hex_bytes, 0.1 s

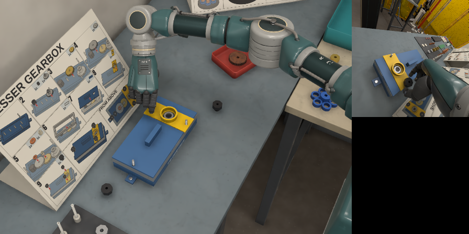R -65 965 790, 0 100 -2, 3 -2 -100, 23, tips 15 21 124, 15 73 125, 6 43 74, -10 40 66, -22 39 59. Base. Camera 1043, 0 79 61, 100 0 0

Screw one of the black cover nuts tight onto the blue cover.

7FA7FD8008067FF80CC9D8048208008007D7803800800800800800800800800800800800800
